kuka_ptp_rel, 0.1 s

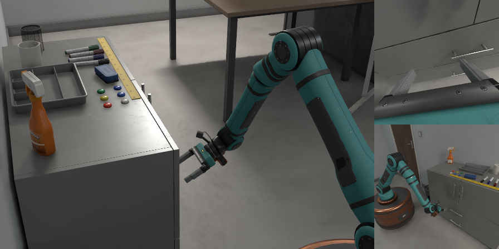R joints -57 42 110 85 58 33, 324 749 167, -61 62 -50, 71 70 0, 110. Camera -1091 66 1276, 78 37 -50, 43 -90 1

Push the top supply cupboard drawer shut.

END
